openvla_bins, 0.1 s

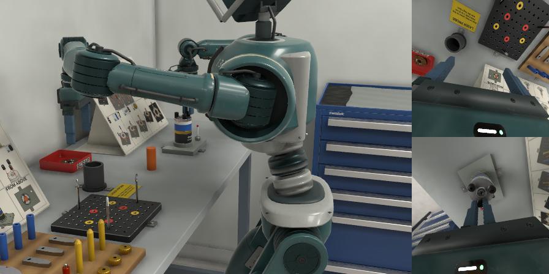R -59 -90 1861, 0 96 29, -88 -14 46, 12. L -320 -11 1396, -1 96 28, -10 28 -95, 110. Base. Camera 570, 1 -96 -28

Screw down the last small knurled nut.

128 128 128 127 169 140 0 128 128 128 128 128 128 255 128 128 128
